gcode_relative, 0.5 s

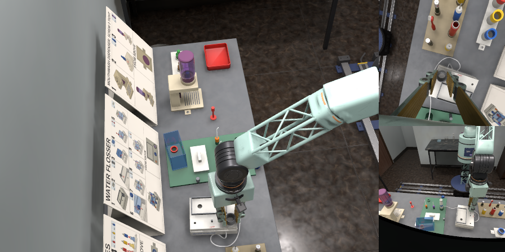R 1017 -30 79, 0 0 -100, 99 12 0, 32. Camera 1123 668 1546, 0 -59 -81, -99 9 -6

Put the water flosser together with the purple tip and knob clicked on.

G91 G1 X-4.0 Y0.0 Z0.0 A-0.1 B-0.1 C-0.1 S48.2
